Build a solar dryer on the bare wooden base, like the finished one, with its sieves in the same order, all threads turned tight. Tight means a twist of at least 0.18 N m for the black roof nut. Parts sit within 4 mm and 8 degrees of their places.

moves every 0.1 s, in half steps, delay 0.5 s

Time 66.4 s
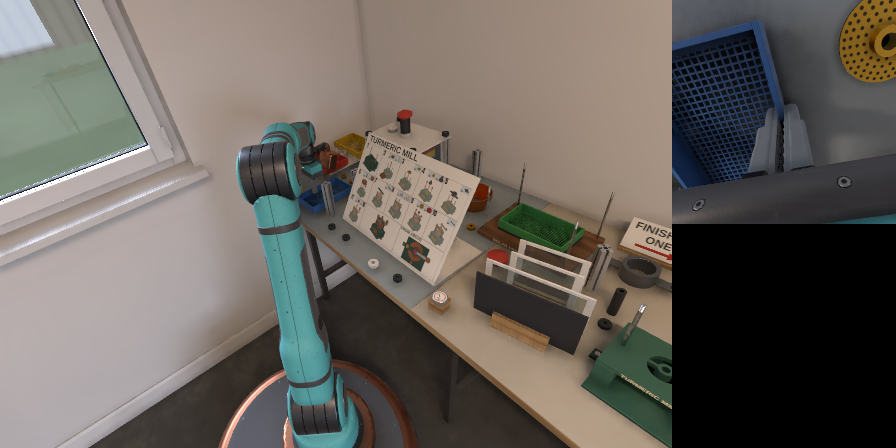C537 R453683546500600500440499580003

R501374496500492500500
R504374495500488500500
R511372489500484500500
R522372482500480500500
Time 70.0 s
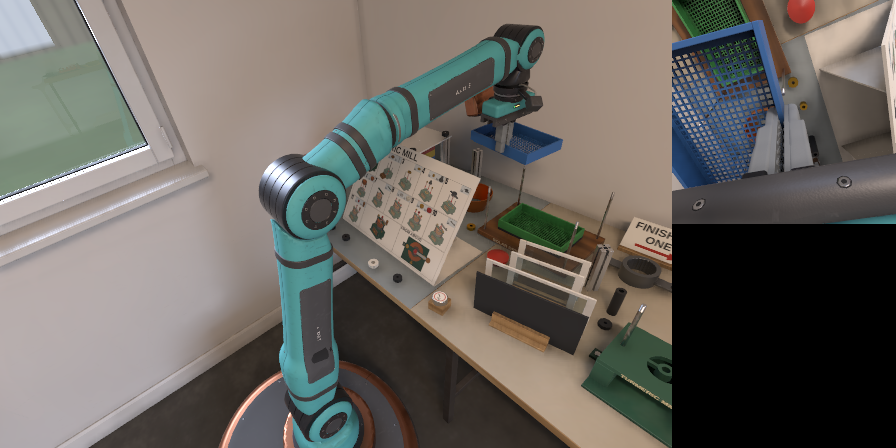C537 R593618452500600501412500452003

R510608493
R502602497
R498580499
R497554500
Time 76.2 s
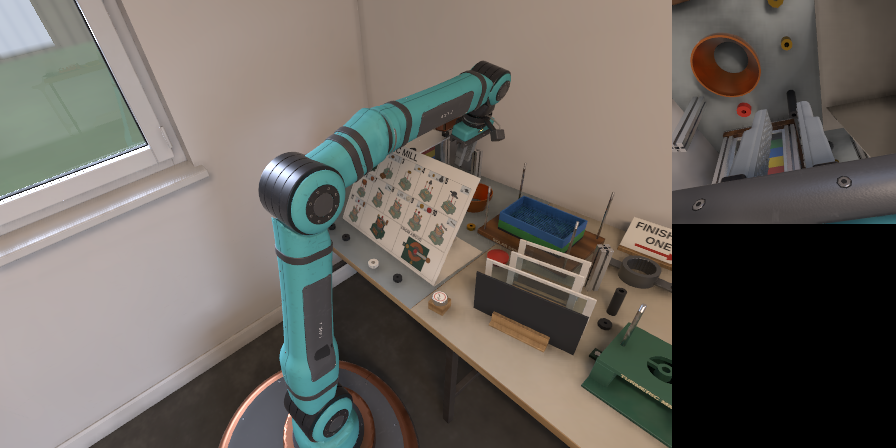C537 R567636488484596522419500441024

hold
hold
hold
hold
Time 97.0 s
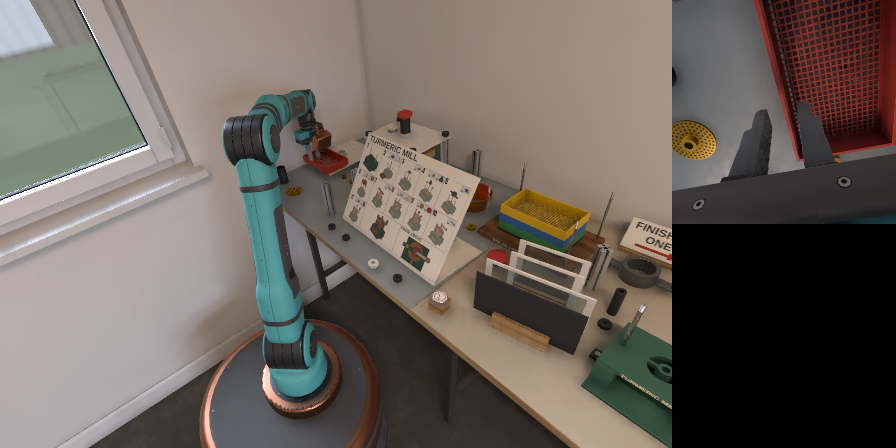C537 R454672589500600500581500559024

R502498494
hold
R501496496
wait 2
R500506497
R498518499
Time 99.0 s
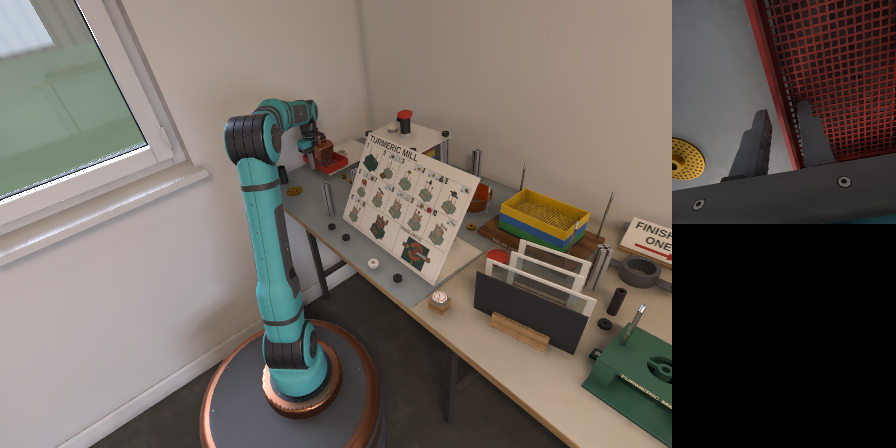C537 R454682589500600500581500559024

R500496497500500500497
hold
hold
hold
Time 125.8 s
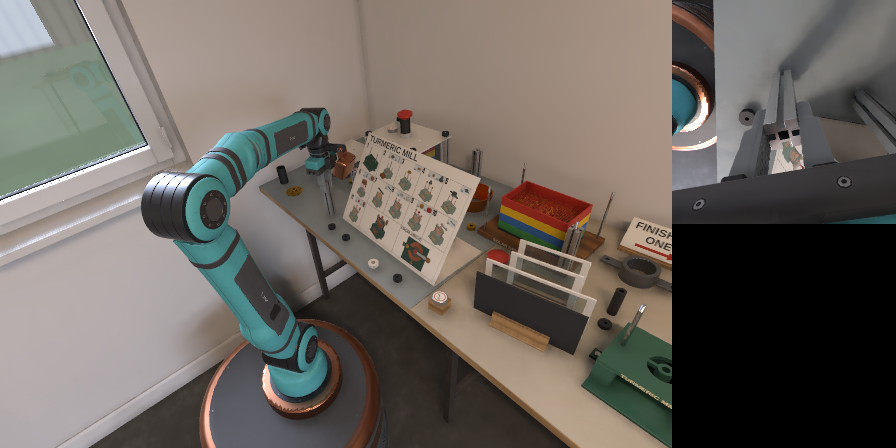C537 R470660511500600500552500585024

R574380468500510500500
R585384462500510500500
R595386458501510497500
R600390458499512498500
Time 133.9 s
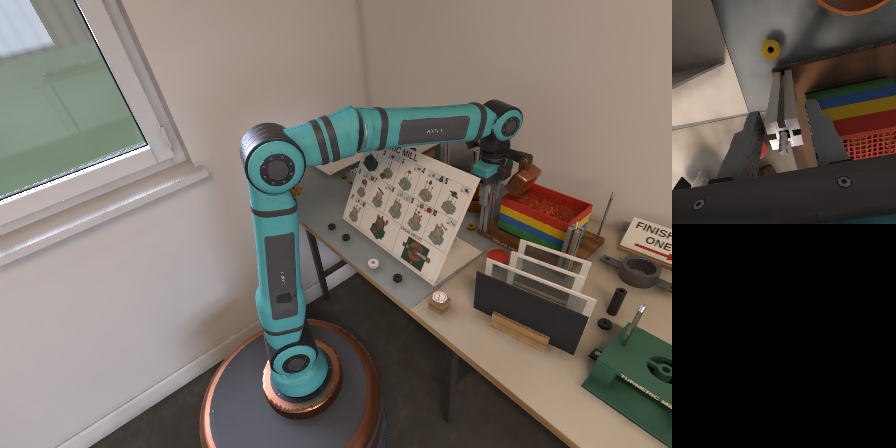C537 R586658463500600500581500559038

R462434524500486500500
R443436537500470500500
R429432549500454500500
R418430556500438500500
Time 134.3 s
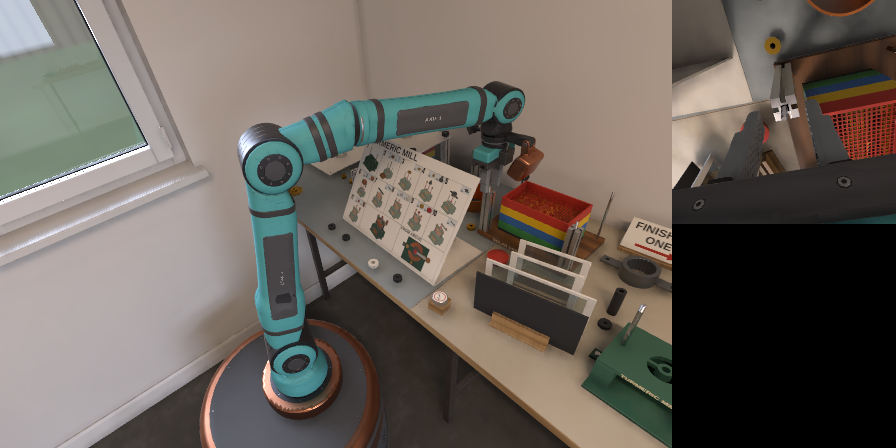C537 R585645463500600500581500559041

R411430561500426500500
R407432563500418500500
R407436562500416500500
R409440561501414502500
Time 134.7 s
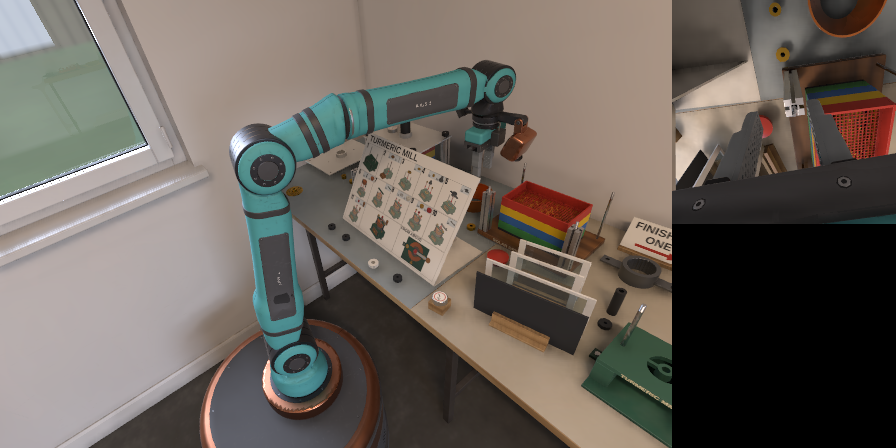C537 R577634469500600500571500571041

R410444560501412502500
R412446561500408502500
R411450562502408500500
R409454561502408500500
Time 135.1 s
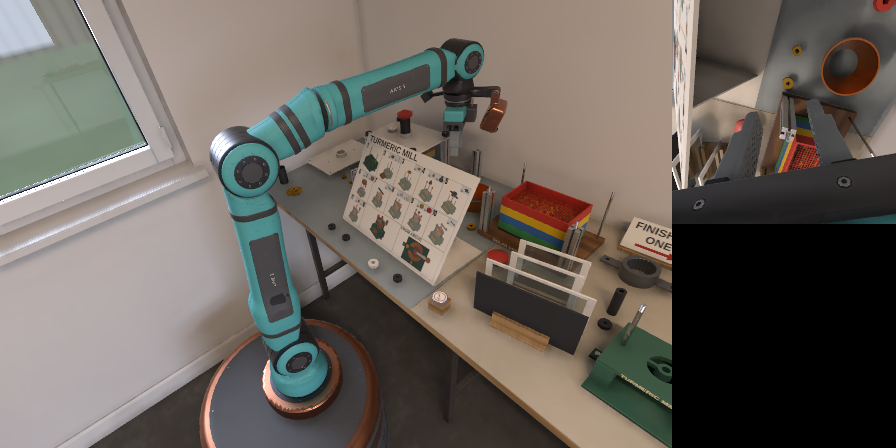C537 R562622480501600499531501595041

R408460562502408500500
R406464561499408502500
R407470564499408502500
R405478565500408503500
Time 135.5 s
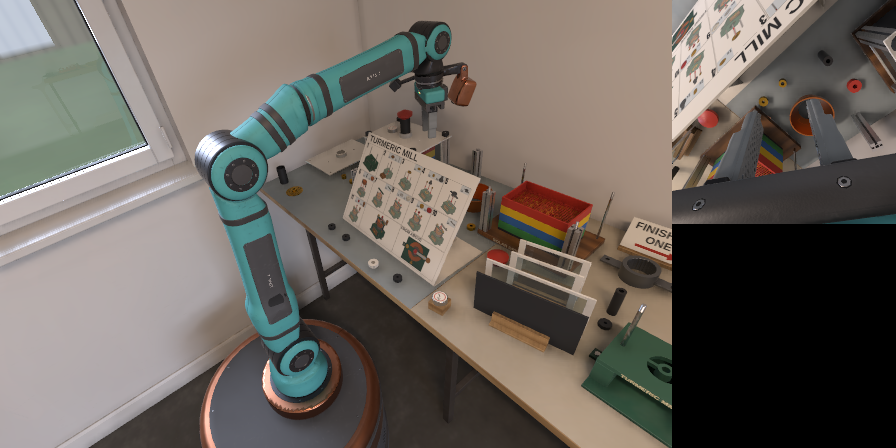C537 R546612491501600499476501597041

R404488567501408501500
R403500567501410502500
R402512567501412502500
R404528565501416502500
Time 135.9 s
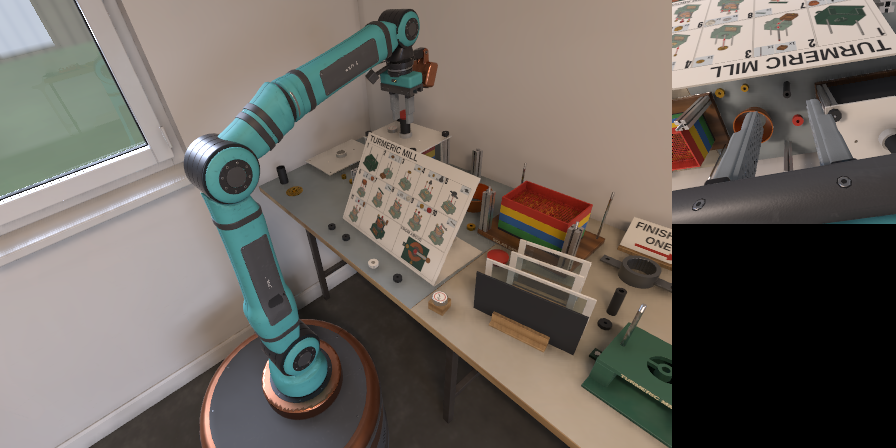C537 R530606502501600499428501569041

R410544561502420502500
R423568552502426502500
R440588541502432502500
R457602527500440502500
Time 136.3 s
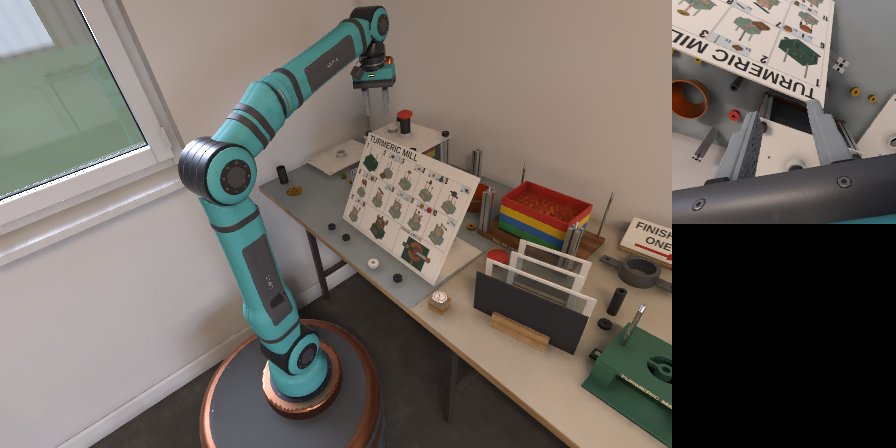C537 R513605514501600499402501520041

R472608519499452502500
R484608509502470501500
R491608505
R496604498
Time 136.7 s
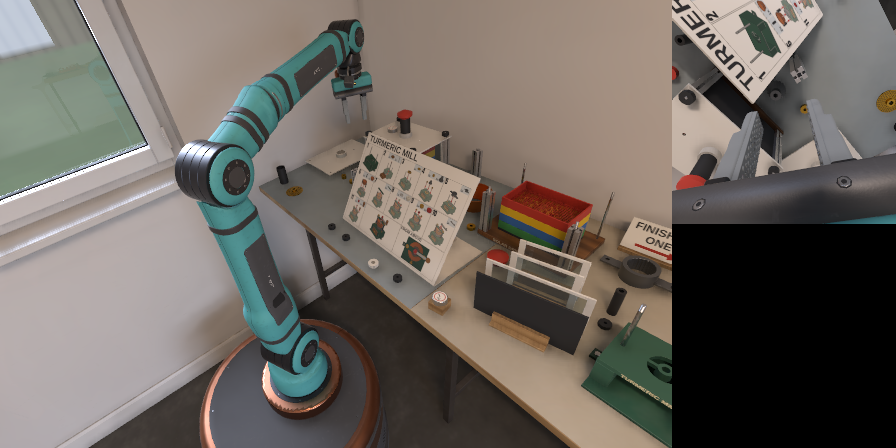C537 R499616524501600500404501473041

R497596496
R499576497
R499552497500500500500
R499526497
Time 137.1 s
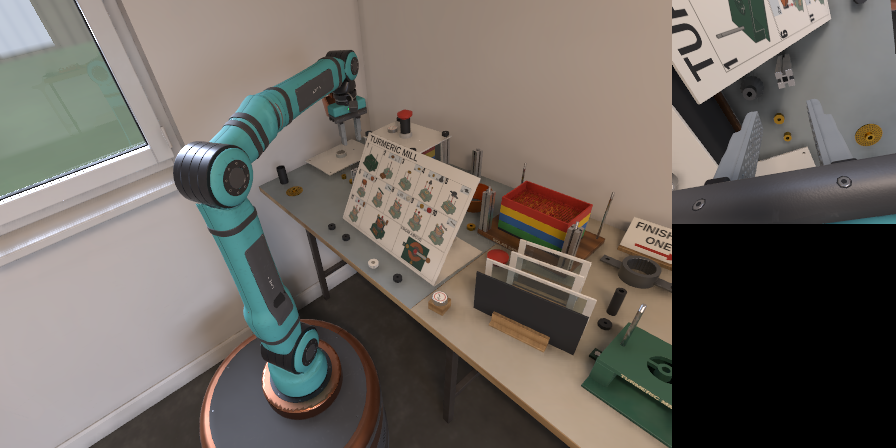C537 R495635527500600500412500452041

R499508497
hold
hold
hold
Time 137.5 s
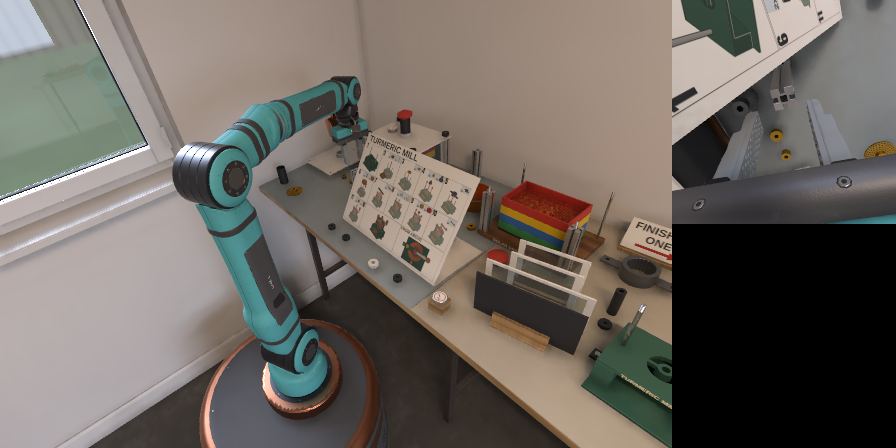C537 R495650527500600500412500452041

hold
R500498496
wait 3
R499510497
R499526497
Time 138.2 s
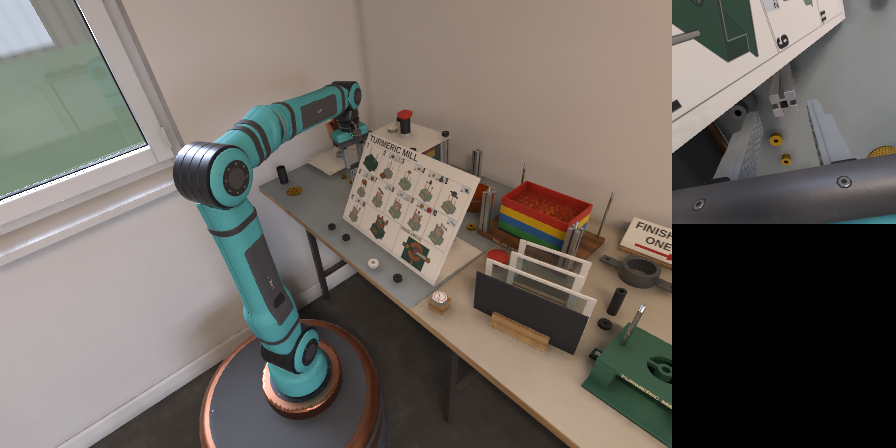C537 R495652527500600500412500452041

R499546497
R498556499
R498552499
R499540497
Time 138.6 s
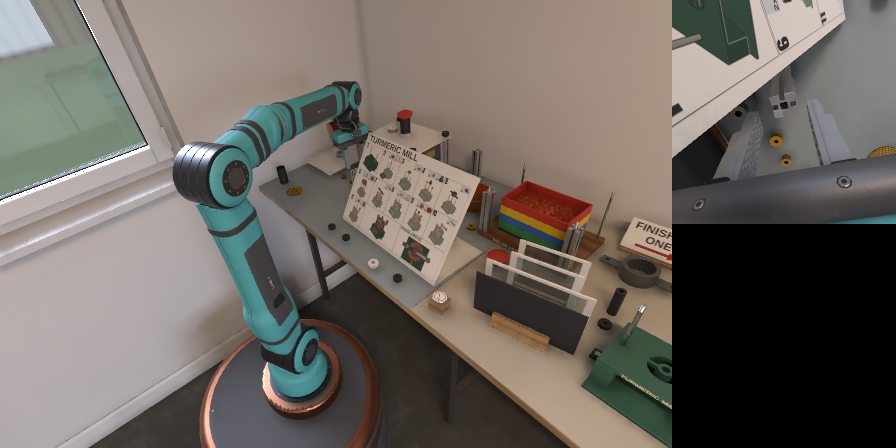C537 R495652526500600500412500452041

R499520497
hold
hold
R501498498500500500493
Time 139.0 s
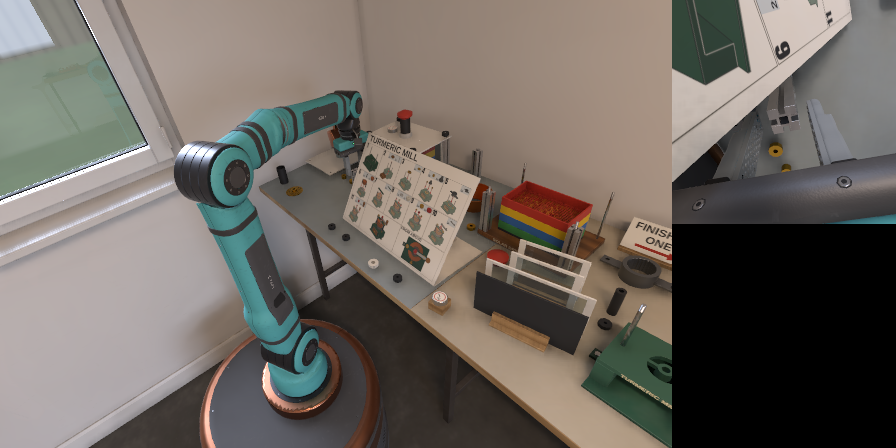C537 R495661526500600500412500452041

hold
R499498497500500500493
hold
R498496499500500500493
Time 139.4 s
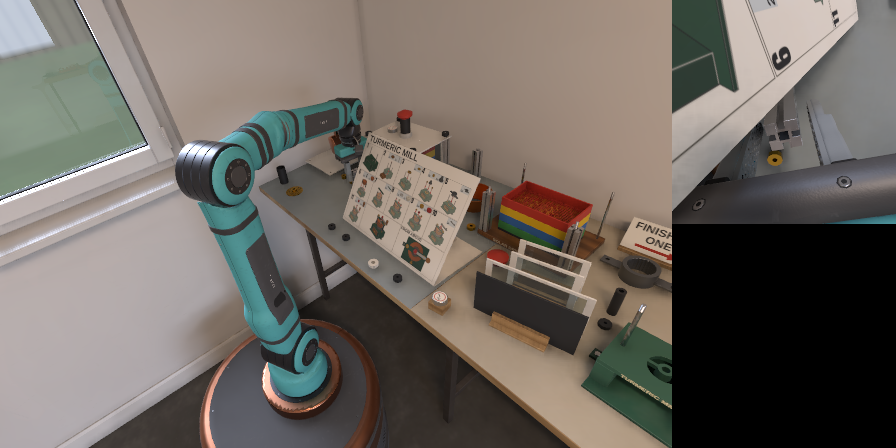C537 R495664526500600500412500452041

hold
R501498498500500500493
R499498497
hold
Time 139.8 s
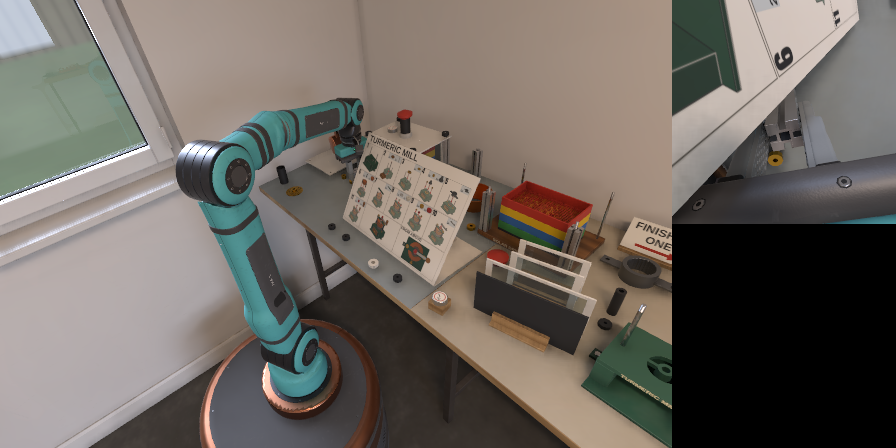C537 R495664526500600500412500452027

R499498497500500500504
hold
hold
hold
hold
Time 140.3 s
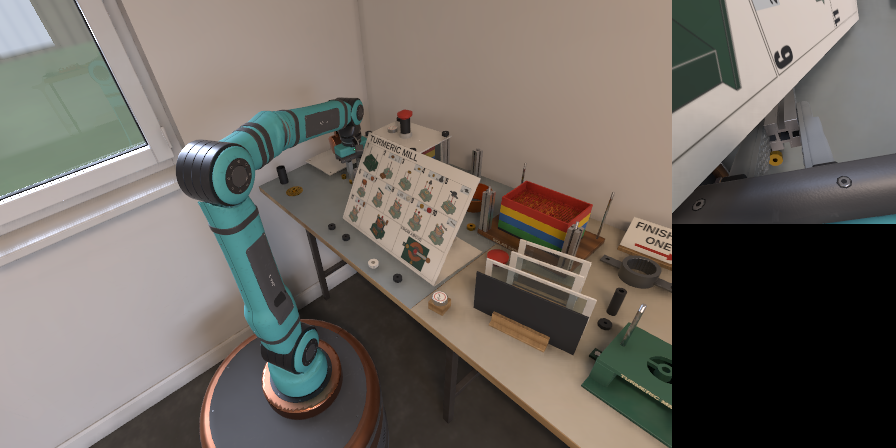C537 R495664526500600500412500452024

R498484499
R498468499
R498436499
R499410497
R499388497
R499378497
R499376497
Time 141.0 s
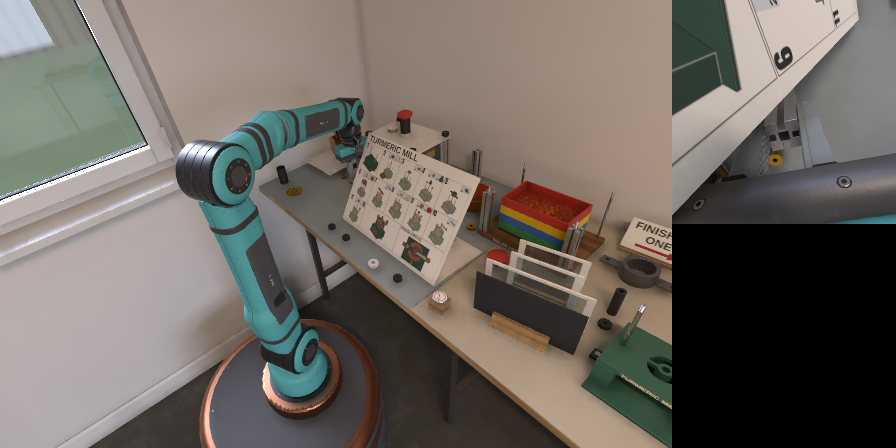C537 R495663526500600500412500452024

R499376497
R498376499
R498376499
R498376499
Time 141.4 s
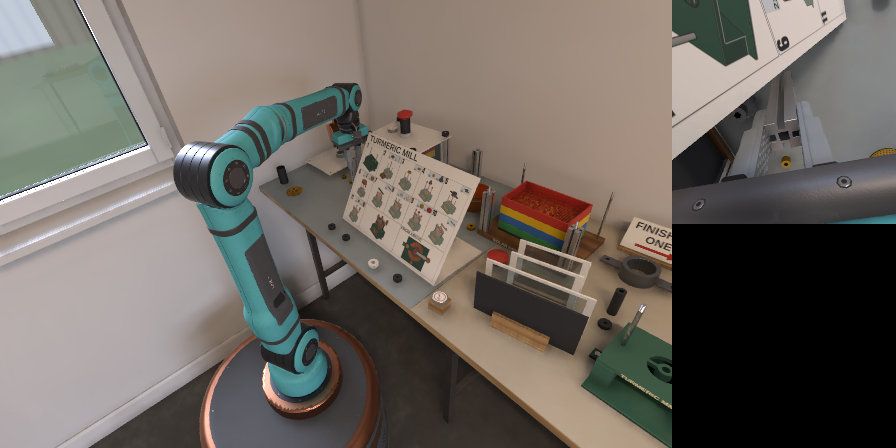C537 R495648526500600500412500452024

R499376497
R499376497500498500500
R505376496
R516382491500496500500
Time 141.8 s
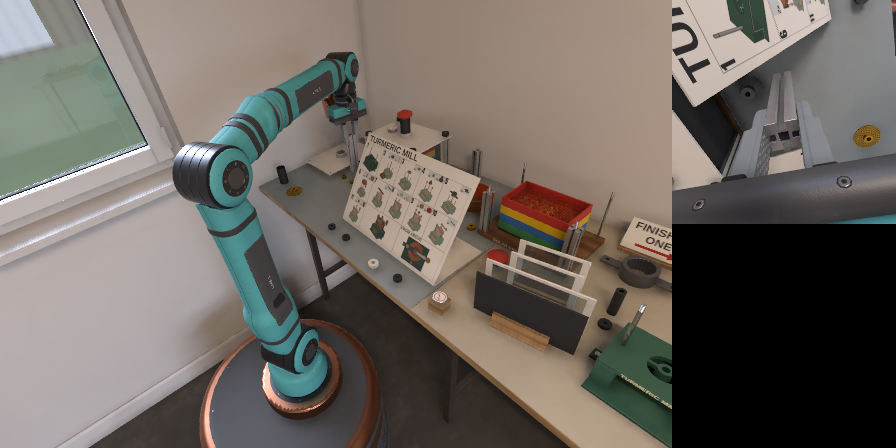C537 R495626526500600500412500452024

R536394485
R557420479
R580444472500498500500
R604478463
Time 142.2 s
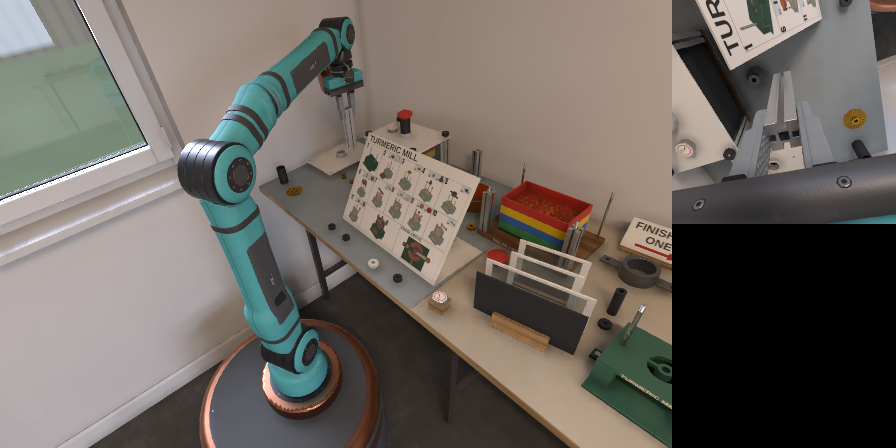C537 R495605527500600500412500452024

R625504454500496500500
R638524450501496498500
R643532449499494497500
R645536449
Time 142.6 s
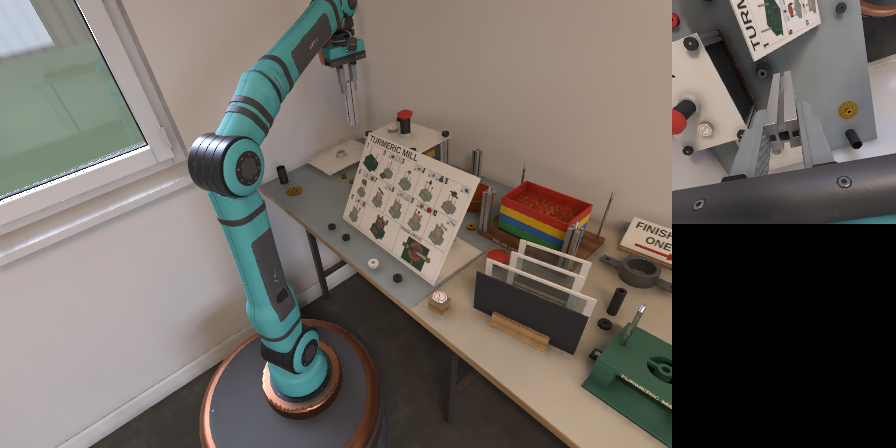C537 R502587524500600500413500450024

R643536449498496499500
R644538450500496500500
R644536451
R643538451499496497500
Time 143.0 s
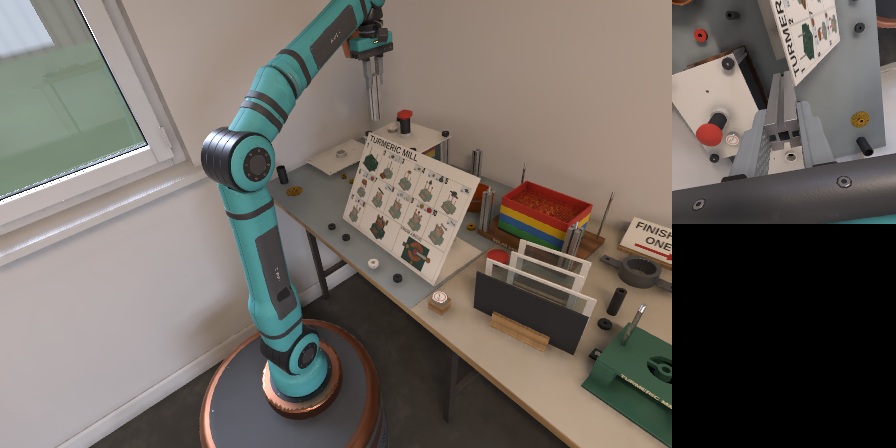C537 R524588517499600501414500448024

R644538450499496497500
R642536449499494497500
R643536450
R643536452498496499500
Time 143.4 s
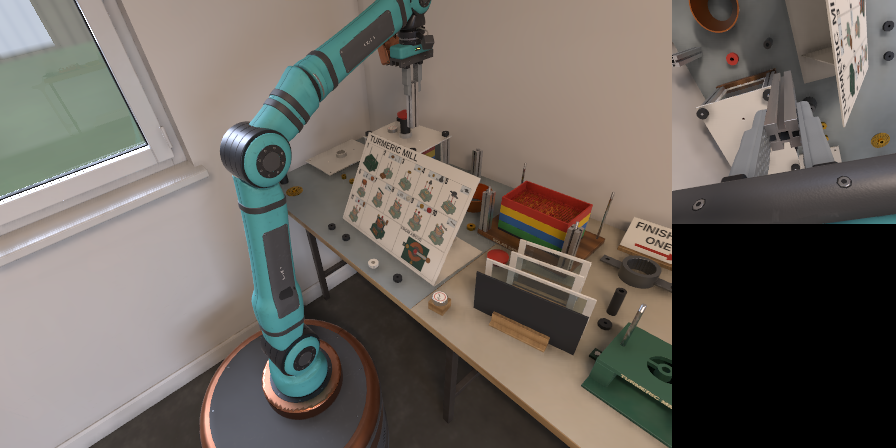C537 R549595509499600500416499446024

R644538453
R641538451498496499500
R635540453
R620542457
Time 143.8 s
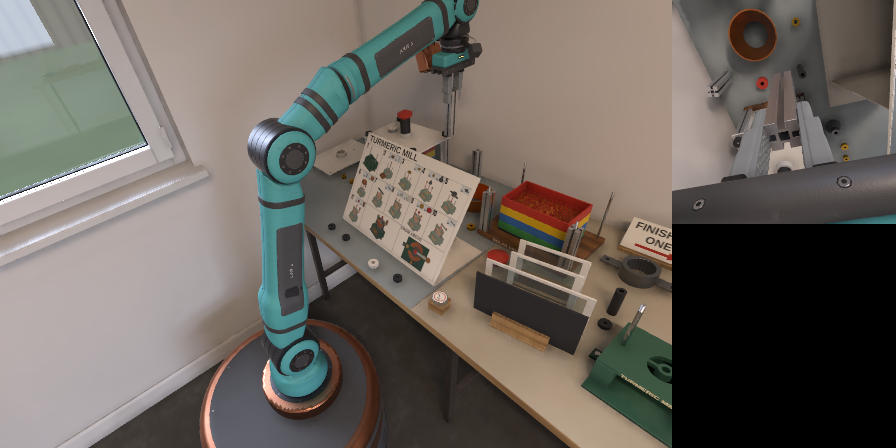C537 R575601500500600500417500444024

R603544466
R569540476
R539532486
R512518494
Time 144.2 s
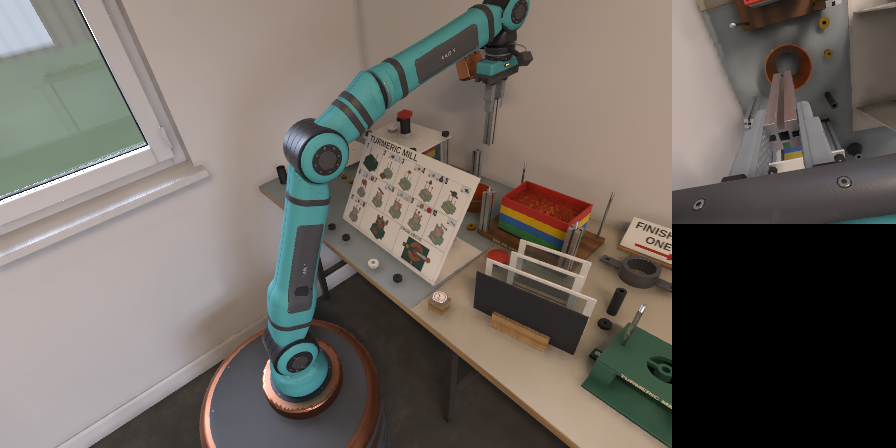C537 R600608492499600500418499442024

hold
R499500502
hold
hold
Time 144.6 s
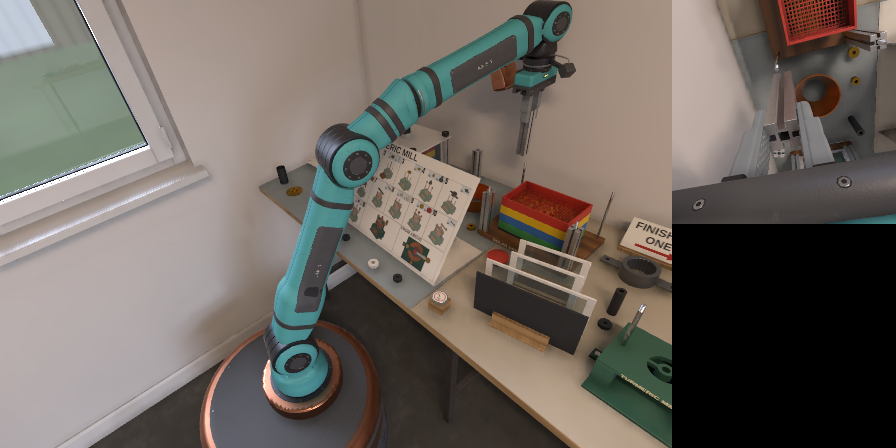C537 R617616486500600500419499442024

hold
hold
R494496501
hold
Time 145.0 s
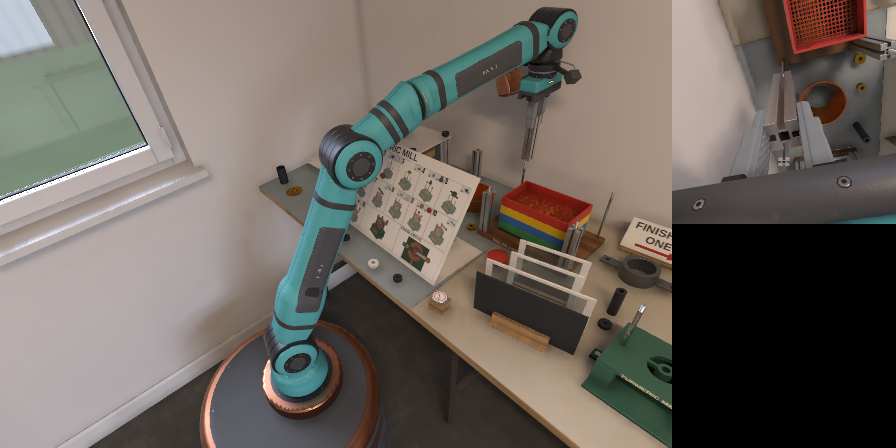C537 R618618486500600500419500442024

R495496504
R496496502
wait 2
R498502499500498500500
R497508500
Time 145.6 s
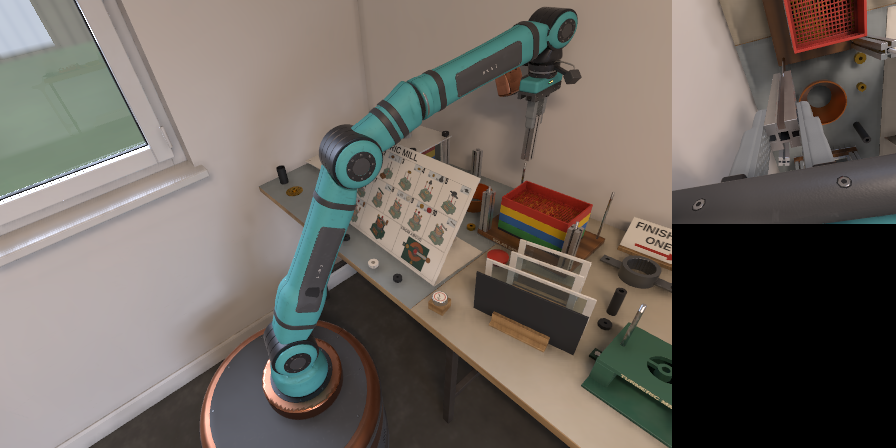C537 R618618486500600500419500442024

R497514500
R497514500
R497510500
hold
R497502500
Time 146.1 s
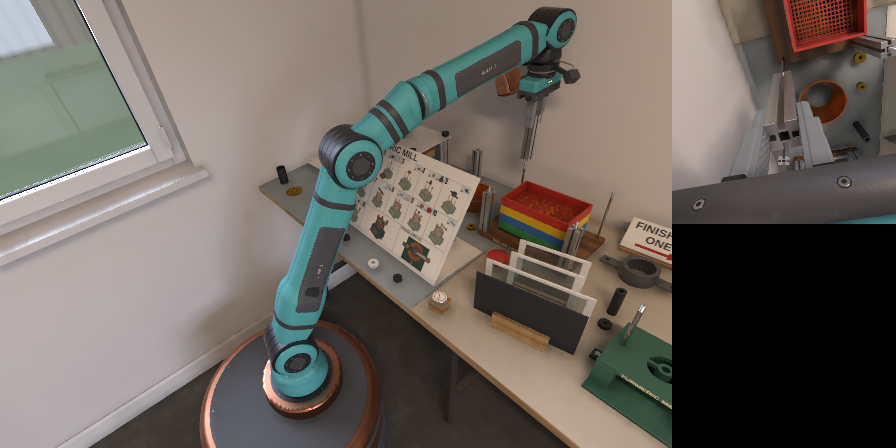C537 R618618486500600500419500441024

R497502500
R497506500
R497506500
R498504499
